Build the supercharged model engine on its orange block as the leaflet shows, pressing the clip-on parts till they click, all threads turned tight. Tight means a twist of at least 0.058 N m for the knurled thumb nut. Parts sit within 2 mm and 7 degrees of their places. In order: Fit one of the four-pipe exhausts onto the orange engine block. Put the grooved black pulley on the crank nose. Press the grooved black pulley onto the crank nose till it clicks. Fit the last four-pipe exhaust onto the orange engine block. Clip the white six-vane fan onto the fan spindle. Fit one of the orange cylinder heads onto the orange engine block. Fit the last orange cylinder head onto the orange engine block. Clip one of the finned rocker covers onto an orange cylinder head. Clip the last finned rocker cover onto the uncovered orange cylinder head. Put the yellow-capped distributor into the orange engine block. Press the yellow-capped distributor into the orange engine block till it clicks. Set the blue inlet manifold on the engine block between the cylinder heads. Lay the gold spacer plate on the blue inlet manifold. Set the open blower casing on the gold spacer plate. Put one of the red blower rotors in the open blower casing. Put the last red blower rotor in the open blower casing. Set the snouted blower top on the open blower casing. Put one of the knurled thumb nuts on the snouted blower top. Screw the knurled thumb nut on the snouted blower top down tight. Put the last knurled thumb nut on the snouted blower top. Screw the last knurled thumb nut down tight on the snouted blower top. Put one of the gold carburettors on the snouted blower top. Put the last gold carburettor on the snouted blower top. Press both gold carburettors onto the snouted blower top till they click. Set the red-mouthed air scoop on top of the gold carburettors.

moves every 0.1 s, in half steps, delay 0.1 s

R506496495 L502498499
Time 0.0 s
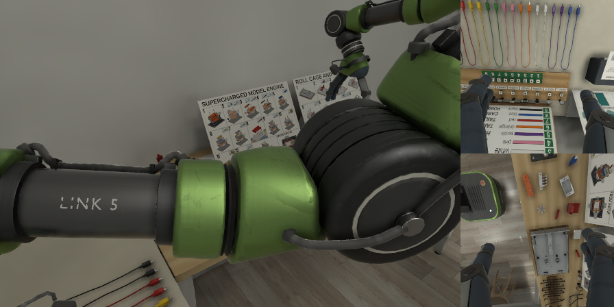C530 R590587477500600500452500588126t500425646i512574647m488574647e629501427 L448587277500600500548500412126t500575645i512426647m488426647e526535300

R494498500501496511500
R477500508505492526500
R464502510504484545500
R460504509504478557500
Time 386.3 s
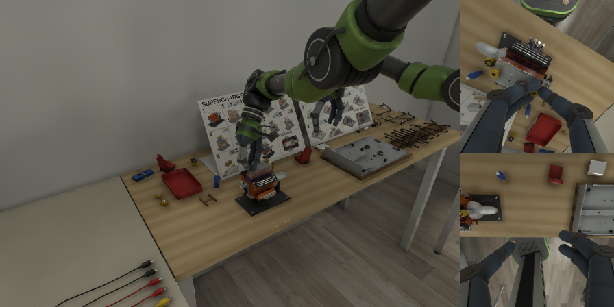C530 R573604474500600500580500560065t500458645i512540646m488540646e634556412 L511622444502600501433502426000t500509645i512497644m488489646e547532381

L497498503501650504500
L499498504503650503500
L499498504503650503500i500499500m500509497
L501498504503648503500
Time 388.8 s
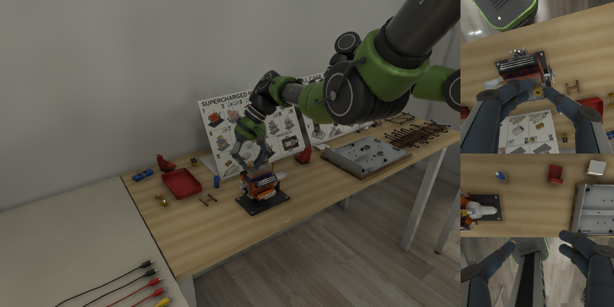C530 R573604474500600500580500560065t500458645i512540646m488540646e634556412 L511621445502600500405502468019t500519645i512485646m488480647e552542369

L497496495505350504500m500507499
L497494495510350503500t500499500m500507498
L500492494510350501500m500501500
L502494492511350499500m500499500
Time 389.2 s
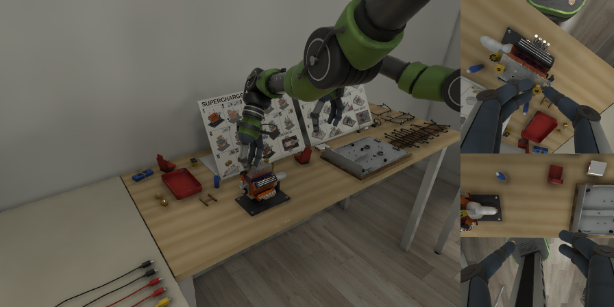C530 R573604474500600500580500560065t500458645i512540646m488540646e634556412 L511621445499600504456503410016t500518646i512485646m488485646e546531382

L502494492510352495500i500497501m500498500
L502494494510352493500i500499501
L501494496507352490500i500499500
L501496496504352487500
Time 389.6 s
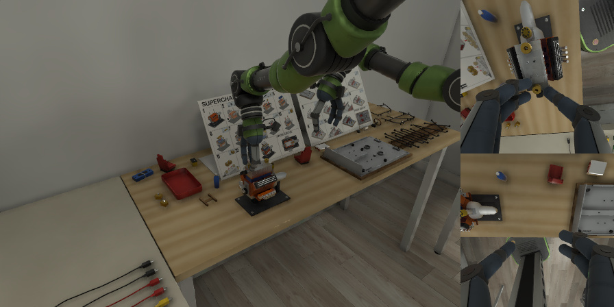C530 R573604474500600500580500560065t500458645i512540646m488540646e634556412 L511620445496600509532509406017t500518646i512483647m488484646e540525386

L501498498498352485500
L501498498494352486500
L500496500493352488500
L500496500493352488500
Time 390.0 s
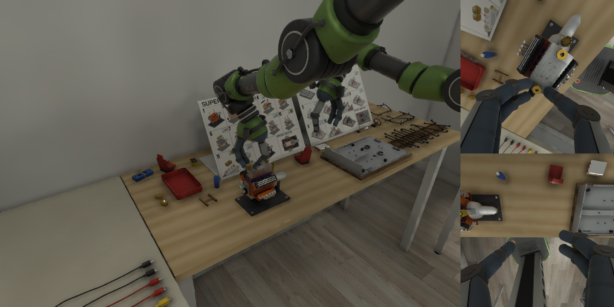C530 R573604474500600500580500560065t500458645i512540646m488540646e634556412 L511620445497600505590505456017t500518646i512483646m488483646e535527382

L502496499495352490500
L502496499498352493500
L502498499501352496500
L502498499502352499500
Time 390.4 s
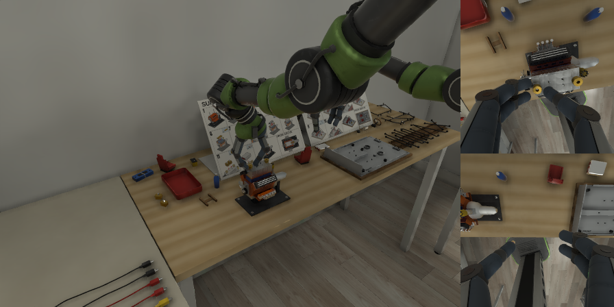C530 R573604474500600500580500560065t500458645i512540646m488540646e634556412 L511620445499600499595501532017t500518646i512483646m488483646e537536371

L501500498502352501500
L500502500502354501500
L502502501504384501500
L501502502506426502500
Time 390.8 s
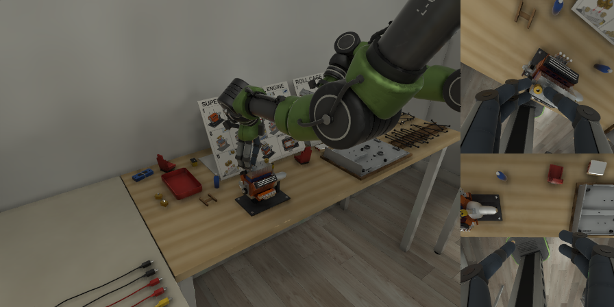C530 R573604474500600500580500560065t500458645i512540646m488540646e634556412 L511621445500600498544502590017t500518646i512483646m488483646e545545358

hold
hold
hold
hold
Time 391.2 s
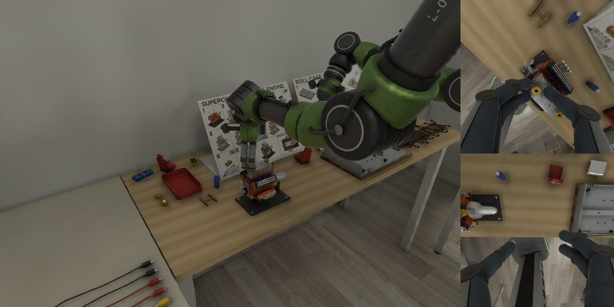C530 R573604474500600500580500560065t500458645i512540646m488540646e634556412 L511621446500600500523500597017t500518646i512483646m488483646e549548354

L501500498500500500500t500498500i500501500m500501500
L500502500t500494500i500504500m500505500
L500504500
L500502500500508500500t500494500i500505500m500505500
L502500499500544500500t500494500i500505500m500505500
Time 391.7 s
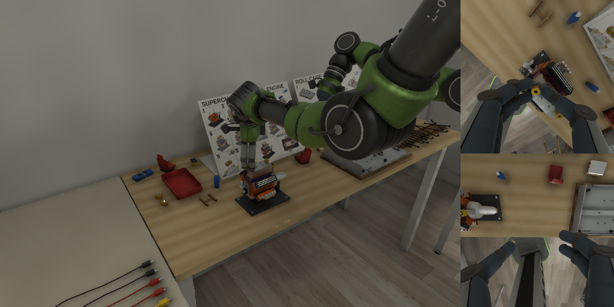C530 R573604474500600500580500560065t500458645i512540646m488540646e634556412 L511621446500600500523500597010t500513646i512486646m488487647e549548355

L503498497500586500500t500500499i500505500m500501500
L504498495500620500500t500501499i500505500
L504498495500638500500i500505500
L506498495501644498500t500497499i500501499m500502499
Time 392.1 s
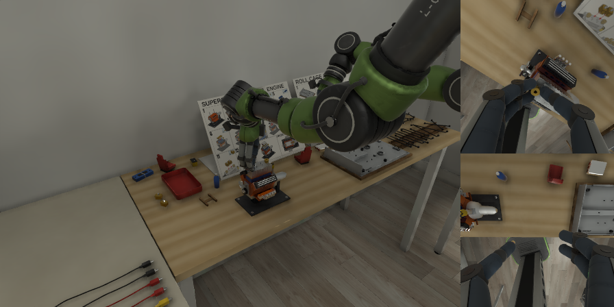C530 R573604474500600500580500560065t500458645i512540646m488540646e634556412 L511622446499600500554501584005t500512645i512491647m488489647e545545359

L506498495501646498500t500493498i500502498m500505498
L506498493502648501500
L505498491503648503500t500493498i500503499m500505499
L503498488507648506500t500492497m500506498
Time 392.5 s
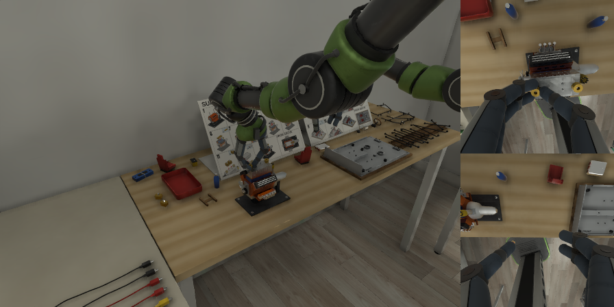C530 R573604474500600500580500560065t500458645i512540646m488540646e634556412 L512622446499600501597501523003t500511645i512493645m488489646e537536371

L501498488508648509500t500492497i500503499m500508497
L500498487507648512500t500491496m500509496
L499498489504648514500i500504498
L496498491498648514500
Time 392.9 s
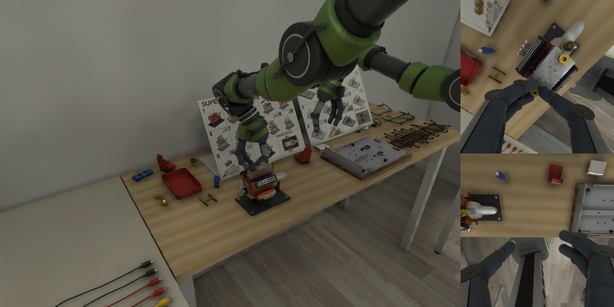C530 R573604474500600500580500560065t500458645i512540646m488540646e634556412 L512622445497600507585506448001t500510645i512494646m488489647e536528381

L496498493492646512500t500492497
L495498494489646509500m500509496
L495498496487648509500t500492497m500508497
L492498498486648504500
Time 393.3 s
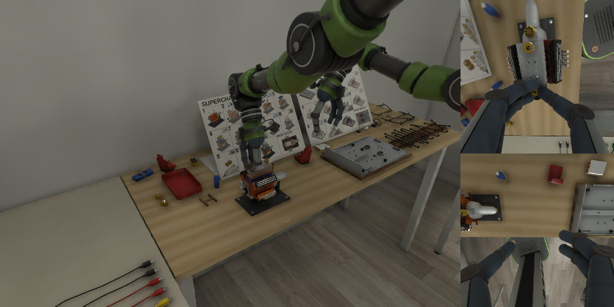C530 R573604474500600500580500560065t500458645i512540646m488540646e634556412 L512622444497600508523509403000t500509644i512494645m488489647e540525386

L494498498487648502500
L494498500487648502500
L496498501491648502500
L496498501495648503500
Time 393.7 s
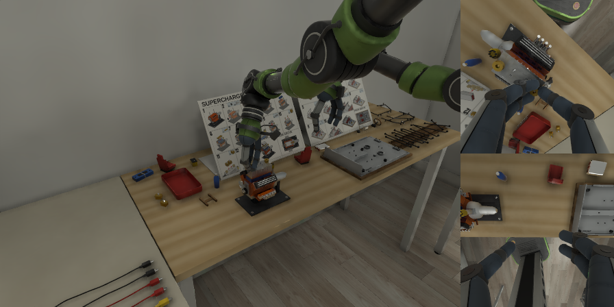C530 R573604474500600500580500560065t500458645i512540646m488540646e634556412 L511622444500600503448503415000t500509644i512494645m488489646e546530383

L496498501497648503500
L498498501499648502500
L499498502501648502500
L500498500501648502500
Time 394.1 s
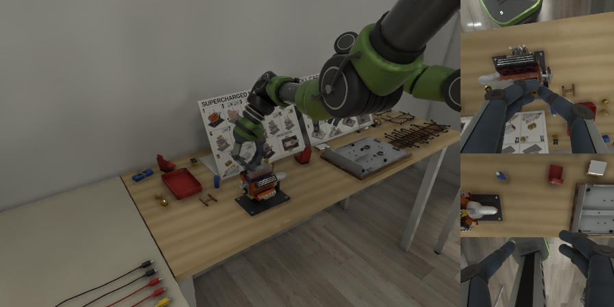C530 R573604474500600500580500560065t500458645i512540646m488540646e634556412 L510622445501600499403501477000t500509644i512494645m488490646e552541370

L502498501501646502500
L502498501503642503500
L502500501504634501500
L502498501504604501500
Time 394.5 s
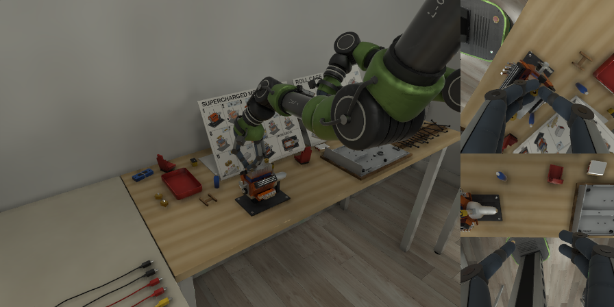C530 R573604474500600500580500560065t500458645i512540646m488540646e634556412 L510622446501600498414502552000t500510645i512494645m488490646e554548358

L500498500504564501500
L501498498
hold
hold
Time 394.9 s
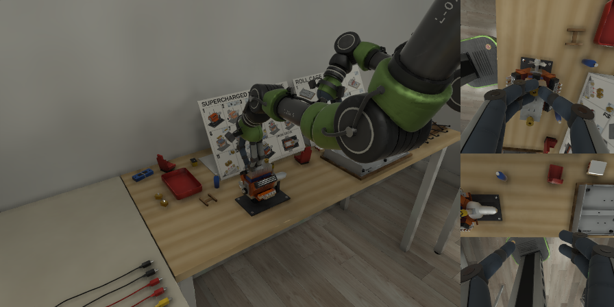C530 R573604474500600500580500560065t500458645i512540646m488540646e634556412 L510622446499600499445500584001t500509645i512493645m488490646e554549353

hold
Lt500493497m500507498
Lt500497499i500502499m500503499
Lt500501500i500499500m500499500
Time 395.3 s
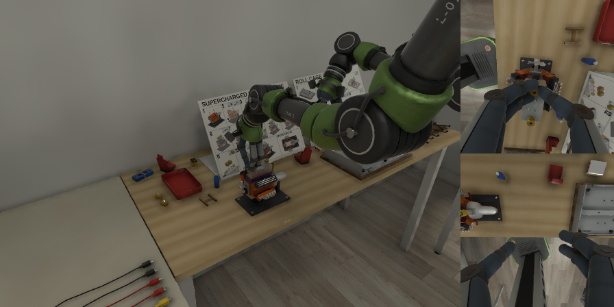C530 R573604474500600500580500560065t500458645i512540646m488540646e634556412 L510622446499600500447500585001t500509645i512493645m488490646e554549353

Lt500502500i500498500m500498500
Lt500503500i500498500m500497500
Lt500504500i500497500m500497500
Lt500505500i500494500m500496499
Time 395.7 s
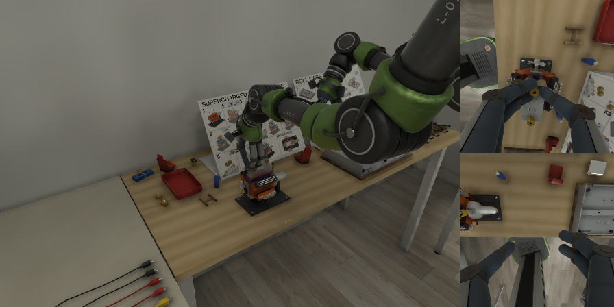C530 R573604474500600500580500560065t500458645i512540646m488540646e634556412 L510622446499600500447500584006t500512645i512491646m488487647e554549353

Li500492501m500496500
Li500495501m500496500
Lt500502500m500499500
hold
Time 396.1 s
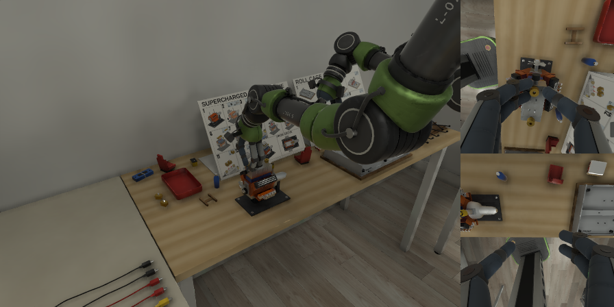C530 R573604474500600500580500560065t500458645i512540646m488540646e634556412 L510622446500600500446500584016t500516645i512484646m488483646e554549353

L501498496m500501500
L501496496
L504494495500474500500
L504492495500438500500
L504490495500402500500
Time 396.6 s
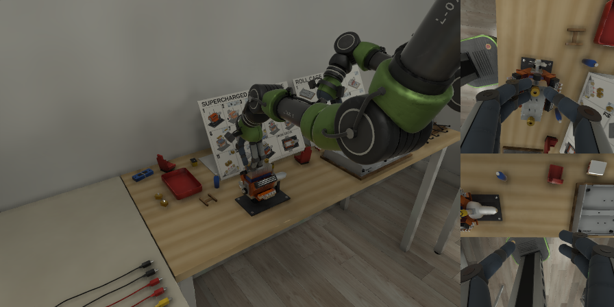C530 R573604474500600500580500560065t500458645i512540646m488540646e634556412 L510621445500600500442500581017t500518645i512484647m488483646e554549353

L501492496500378500500
L499494498501364502500
L498496499501358502500
L498496499501356504500
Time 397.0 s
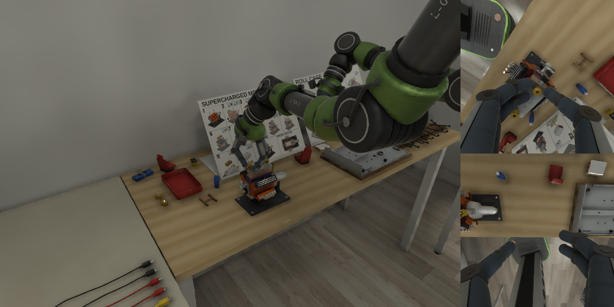C530 R573604474500600500580500560065t500458645i512540646m488540646e634556412 L511621445501600499405502532018t500518645i512484647m488481647e555548358

L498496499499356504500
L497496497499354502500m500506499
L499498498499354502500
L498496493502354501500
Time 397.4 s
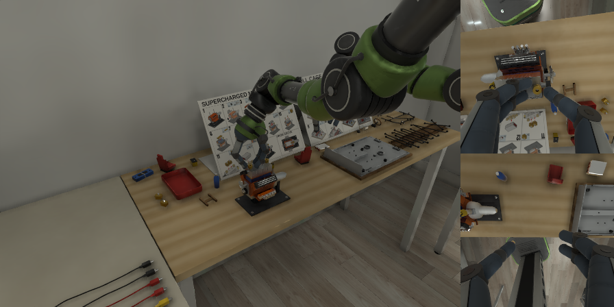C530 R573604474500600500580500560065t500458645i512540646m488540646e634556412 L511621445501600501409501458020t500518645i512484647m488479648e552540371

L500496492506354500500
L503494490508356500500m500501499
L503494490511356499500
L504494493512356495500m500499500
